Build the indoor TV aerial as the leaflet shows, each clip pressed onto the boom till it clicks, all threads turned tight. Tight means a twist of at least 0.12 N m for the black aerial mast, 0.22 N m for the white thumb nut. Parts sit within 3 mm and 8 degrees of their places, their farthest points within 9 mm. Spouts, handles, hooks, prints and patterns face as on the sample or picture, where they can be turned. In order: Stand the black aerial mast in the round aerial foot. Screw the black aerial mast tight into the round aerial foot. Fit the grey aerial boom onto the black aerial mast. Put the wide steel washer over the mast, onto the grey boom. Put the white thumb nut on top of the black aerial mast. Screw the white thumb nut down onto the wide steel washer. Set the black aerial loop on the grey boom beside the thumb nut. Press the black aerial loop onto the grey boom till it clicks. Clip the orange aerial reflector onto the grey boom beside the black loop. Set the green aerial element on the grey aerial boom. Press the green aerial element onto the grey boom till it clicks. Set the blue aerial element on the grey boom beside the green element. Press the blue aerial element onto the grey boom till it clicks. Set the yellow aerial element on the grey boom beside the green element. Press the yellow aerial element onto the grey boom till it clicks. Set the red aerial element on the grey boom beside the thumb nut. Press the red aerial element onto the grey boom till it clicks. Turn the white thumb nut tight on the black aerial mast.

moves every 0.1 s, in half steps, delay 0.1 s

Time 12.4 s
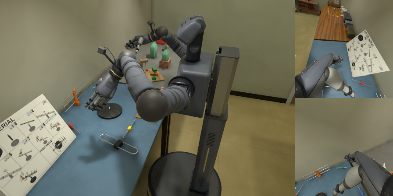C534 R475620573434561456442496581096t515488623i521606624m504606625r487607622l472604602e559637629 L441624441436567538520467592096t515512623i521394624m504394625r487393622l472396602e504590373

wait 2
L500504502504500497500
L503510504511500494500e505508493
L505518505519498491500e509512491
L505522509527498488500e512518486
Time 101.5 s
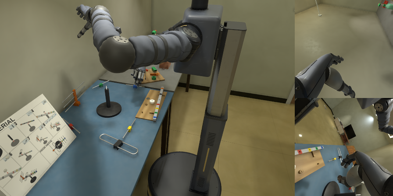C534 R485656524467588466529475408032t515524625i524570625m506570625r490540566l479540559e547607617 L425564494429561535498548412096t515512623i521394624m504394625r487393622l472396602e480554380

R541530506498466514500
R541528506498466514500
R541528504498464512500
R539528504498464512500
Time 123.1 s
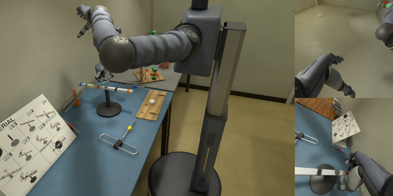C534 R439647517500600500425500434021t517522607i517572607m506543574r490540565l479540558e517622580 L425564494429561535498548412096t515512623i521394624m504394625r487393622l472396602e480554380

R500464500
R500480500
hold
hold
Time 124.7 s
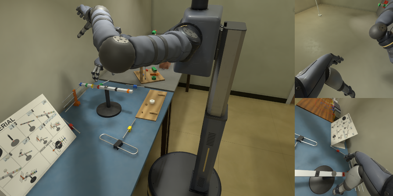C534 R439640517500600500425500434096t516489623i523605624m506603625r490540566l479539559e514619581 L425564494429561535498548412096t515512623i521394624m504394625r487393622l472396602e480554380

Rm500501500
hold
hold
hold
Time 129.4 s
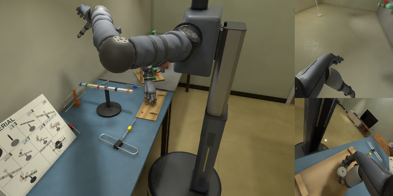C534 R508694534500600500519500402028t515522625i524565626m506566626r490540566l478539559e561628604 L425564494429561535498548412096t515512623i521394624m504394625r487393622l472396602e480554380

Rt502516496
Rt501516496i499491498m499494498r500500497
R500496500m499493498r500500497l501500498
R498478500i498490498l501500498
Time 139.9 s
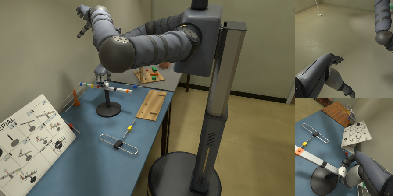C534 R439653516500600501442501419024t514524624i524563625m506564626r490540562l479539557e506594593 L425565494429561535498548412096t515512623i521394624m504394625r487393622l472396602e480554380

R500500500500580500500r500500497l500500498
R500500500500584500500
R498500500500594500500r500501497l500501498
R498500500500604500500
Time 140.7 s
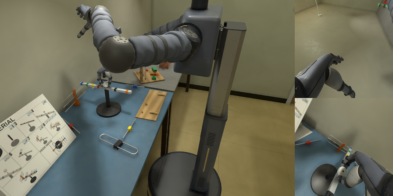C534 R439653517500600499409501542024t515524624i524563625m506564626r491541558l479540553e504606579 L425564494429561535498548412096t515512623i521394624m504394625r487393622l472396602e480554380

R504498499502570500500t500498500i501502500m500502500
Rt500497500i500503500m500503500
Rt500496500i500504500m500503499
R503500504502496498500t500493500i500511500m500511499r500500502l500499502
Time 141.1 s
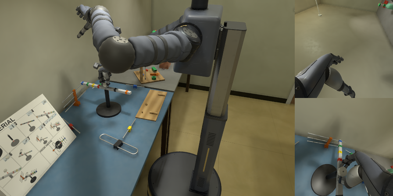C534 R439653517499600499434500575030t515522624i524566625m506568626r491541559l478541554e501609566 L425564494429561535498548412096t515512623i521394624m504394625r487393622l472396602e480554380

R500502502502460500500t500496500m500509499r500500504l501498503
R500502498500420500500i500507500
R500500500500398498500m500501500r499500504l501499503e522474594
R500498502500392498500i499501500l500500502
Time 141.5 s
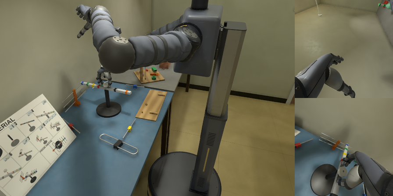C534 R439653516500600500410500544044t514517624i524576625m506577625r491541562l479539557e502608573 L425564494429561536498548412096t515512623i521394624m504394625r487393622l472396602e480554379

R502500500498392500500e525464583
R502500498498392500500r500500502l500500501
R502498498498400500500l500500501e512456551
R502498498498410498500e501450532
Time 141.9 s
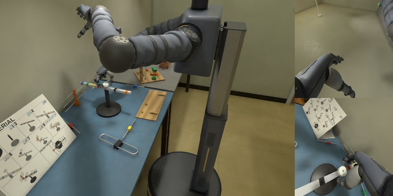C534 R439653516500600501405501467045t514517624i523577625m506577625r490540565l479539559e507600590 L425564494429561535498548412096t515512623i521394624m504394625r487393622l472396602e480554379

R500500500498418498500
R498498500498422500500
R498498500498426500500
R500498500498424500500
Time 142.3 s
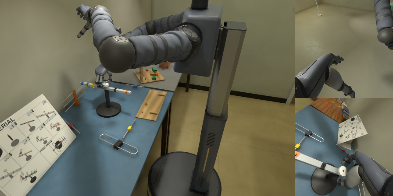C534 R439653516500600501441501420045t514517624i523577625m506577625r490540566l479539559e506592594 L425564494429561535498548412096t515512623i521394624m504394625r487393622l472396602e480554380

R502500500498418500500
R502500498498414500500
R502498498500406500500
R502500500500398500500
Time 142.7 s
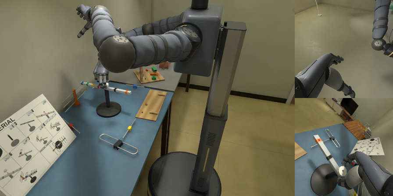C534 R439653516500600500497500400045t514517624i523577625m506577625r490540566l479539559e502595586 L425564494429561535498548412096t515512623i521394624m504394625r487393622l472396602e480554380

R502500500500396500500e449476388
R502500500500400500500
R500496500500430500500
R502498500502470500500
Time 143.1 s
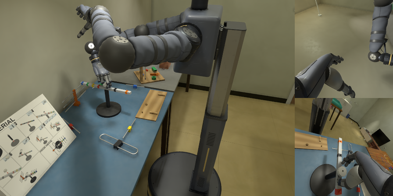C534 R440653516500600499564499423045t514517624i523577625m506577625r490540566l479539559e492591564 L425564494429561535498548412096t515512623i521394624m504394625r487393622l472396602e480554380

hold
hold
hold
hold
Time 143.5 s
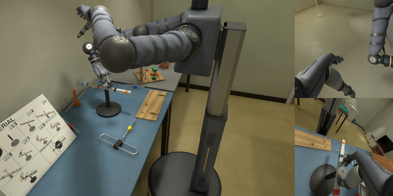C534 R440653516500600500569500428045t514517624i523577625m506577625r490540566l479539559e491590558 L425564495429561535498548412096t515512623i521394624m504394625r487393622l472396602e480554380

R498500500500496502500t501505500i500496500m500495500
R498498500500492502500
Ri500496500m500495500
Rt500504500i500496500m500495500
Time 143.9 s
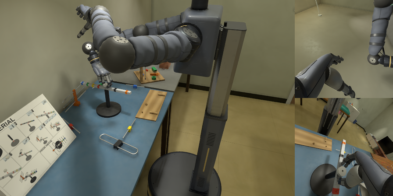C534 R439653516500600500571501430037t515521624i523573625m506572625r490540566l479539559e491590557 L425564494429561535498548412096t515512623i521394624m504394625r487393622l472396602e480554380

Ri500496500m500495500
Rt500503500i500496500m500495500
Rt500504500i500496500m500495500
R500500500500506500500t500499500i500496500m500495500
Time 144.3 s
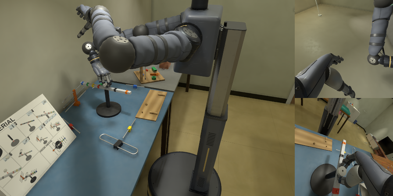C534 R439653516499600500571501430030t515523624i523569625m506567625r490540566l479539559e491590556 L425564494429561535498548412096t515512623i521394624m504394625r487393622l472396602e480554380

R498502500500542500500i500496500m500500499e513506563
R498502500500580500500t500503499i500499500m500498499
R501502504500600500500t500512498i500497499m500496498r500500499l500501499
R501500504498606502500t501519496i499493498m500492498r500500497l501500497e548512618
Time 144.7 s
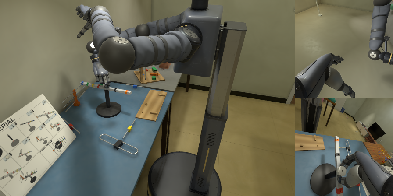C534 R439653516500600501540501408027t515523624i524566625m506565625r490540566l479539559e493591568 L425564494429561536498548412096t515512623i521394624m504394625r487393622l472396602e480554379

R500498500498600502500t503520495i499491497m500491497l501501497
R500498498498590500500t503519495i498489497m499489496r500500497
R500498498498584500500r500500497l501501498
R500498498500578500500t503517495i498491497m499491496l500500498
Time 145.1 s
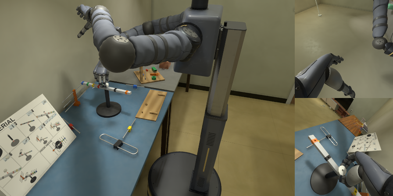C534 R439653517500600501470501405024t514526624i524566625m506564625r490540562l479540556e502592588 L425564494429561535498548412096t515512623i521394624m504394625r487393622l472396602e480554380

R500498498500572500500t503514496i499493498m500493497r500500497l500500498e511490523
R502500498498574500500t503514497m500494498l500500498e518528511
R500498500500582500500m500493498r500501497l500501498e520554499
R498498500500588502500t503517496i499492498m500492497l500501498
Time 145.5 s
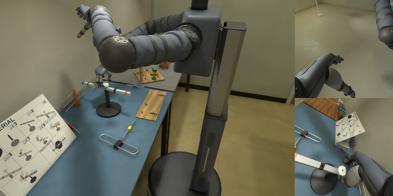C534 R439653516501600501425501434024t515526624i523566625m506563625r490540559l479540554e506592594 L425564494429561535498548412096t515512623i521394624m504394625r487393622l472396602e480554379

R498498500500598502500t503519495i499491498r500501498l500501498
R498498500500606500500t502520494i499490497m500491496r500501498
R498500500500608500500l500501499
R498498502502608500500t501516496i499492498m500493497e471528417
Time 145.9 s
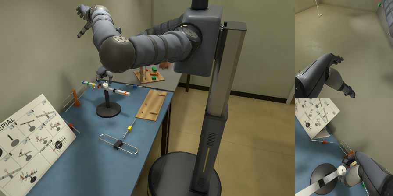C534 R439653516501600499400501501023t515526624i524566625m506563625r490542557l478541551e506602588 L425564494429561535498548412096t515512623i521394624m504394625r487393622l472396602e480554380

R501498504502610500500t501506499i499497499m500497499r500500501
R501498504502606500500t500499500i500501500m500501500l500499501
R504500499502570500500t501498500i500502500m500502500
Rt501497500i500504500m500503500
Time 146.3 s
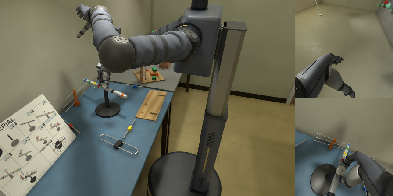C534 R438653517500600499428501569027t515524625i524567625m506564625r490542557l478541552e501609570 L425564494429561535498548412096t515512623i521394624m504394625r487393622l472396602e480554380

Rt501496500i500504500m500504500
R503500504502496498500t500492500i500509500m500511500r500500502l500500502e497492505
R500500502500458500500t500495500i500507500r500500504l500500503e504486540
R498500498500416500500m500507500r500499503l501499503
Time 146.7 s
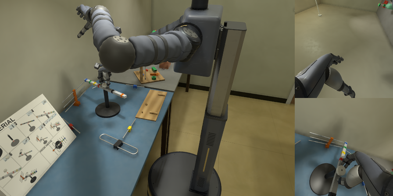C534 R438653517500600500428500569040t515518625i524574625m506572625r490542559l478541553e501609567 L425564494429561535498548412096t515512623i521394624m504394625r487393622l472396602e480554380

R500500500500394498500l501498504
R502500502500388498500r500500502e526466593
R502500502498386500500r500500502l501499503
R502500498498388500500e518456566
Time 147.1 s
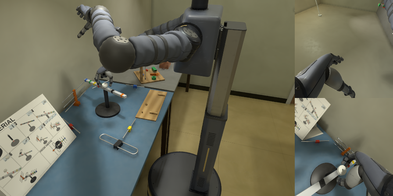C534 R438653517501600501400501499045t515517624i524577625m506577625r490541562l479539557e505604584 L425564494429561535498548412096t515512623i521394624m504394625r487393622l472396602e480554379

R502500498498400500500r500500502l500500502e505448544
R500498500498416500500r500500502
R500498500498424500500
R500500500498426498500r500500502
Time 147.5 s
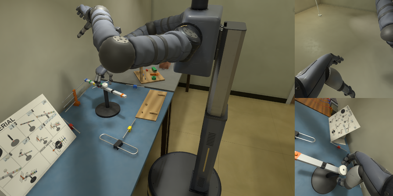C534 R439653516500600501424501435045t515517624i524577625m506577625r490541564l479539559e506594594 L425564494429561535498548412096t515512623i521394624m504394625r487393622l472396602e480554380

R500498500498426500500r500499501
R500498500500424500500
R502500500500418500500
R502500498498410500500
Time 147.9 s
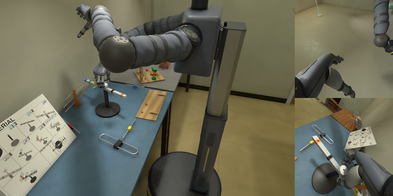C534 R439653517500600501469501405045t515517624i524577625m506577625r490540566l478539560e504593591 L425564494429561535498548412096t515512623i521394624m504394625r487393622l472396602e480554380

R502500498498402500500
R502500498500394500500
R502498500500414500500
R502496498500456500500
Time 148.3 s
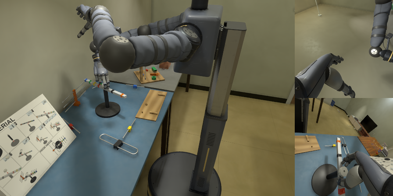C534 R439653516500600500540500408045t515517624i524577625m506577625r490540566l479539560e496594574 L425564494429561535498548412096t515512623i521394624m504394625r487393622l472396602e480554380

hold
R503500504
hold
hold
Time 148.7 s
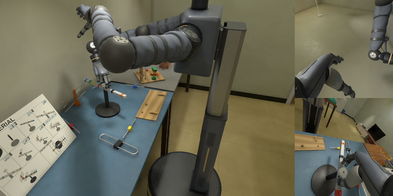C534 R439653516500600500550500413045t515517624i524577625m506577625r490540566l479539560e494593567 L425564494429561535498548412096t515512623i521394624m504394625r487393622l472396602e480554380

hold
R493500497
R489500496t500504500i500496500m500496500
R493500497500496500500t500505500i500495500m500495500
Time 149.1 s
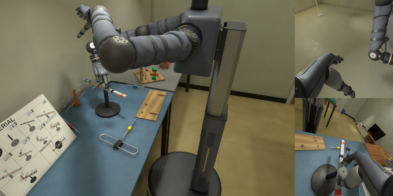C534 R438653516500600500550500413045t515517624i524577625m506577625r490540566l479539560e493593567 L425564494429561535498548412096t515512623i521394624m504394625r487393622l472396602e480554380

R498500498500494500500t500505500i500495500m500495500
Rt500505500i500495500m500495500
R500498500500498500500t499504500i500495500m500495500
Rt499504500i500495500m500495500
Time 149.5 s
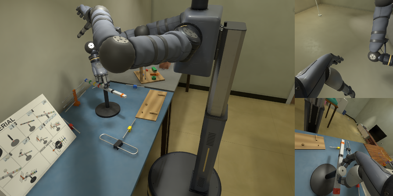C534 R438653516500600500552500415033t516523625i524570625m506570625r490540566l479539560e493592564 L425564494429561535498548412096t515512623i521394624m504394625r487393622l472396602e480554380

Rt500499500i500495500m500495500
Ri500495500m500495500
R500500500500506502500t500502500i500499500m500499500
R500502500500542502500t500512498i499498499m500497499r500500499l500501499e517504562
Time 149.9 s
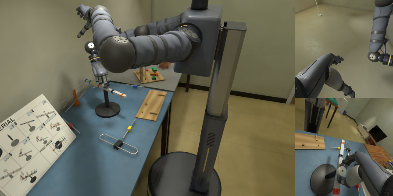C534 R438653515500600500552500415029t515522625i524565626m506565626r490540566l479539560e492592563 L425564494429561535498548412096t515512623i521394624m504394625r487393622l472396602e480554380

R498502502500582500500t501520495i499495498m500495497r500500497l501500497
R501500504500600500500t502524493i498491497m499491496l501501497
R502500502498600500500t504520494i499490497r500500497
R502498498498590500500t505519495i498488497m500492497r500500497l501501497e535490572
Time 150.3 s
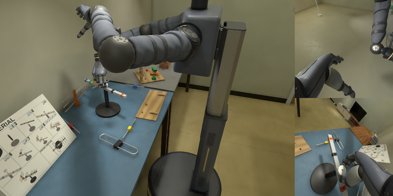C534 R437653516500600501497501400023t513527624i524567625m506564625r491540563l479539557e499594580 L425565495429561535498548412096t515512623i521394624m504394625r487393622l472396602e480554379

R499498496498580500500m500492497
R499500496500576500500r500500497
R498500498500576500500m500494498r499500497l500500498e517510520
R498500502500576500500t503514497i499491498m500497499l500500498e517530508
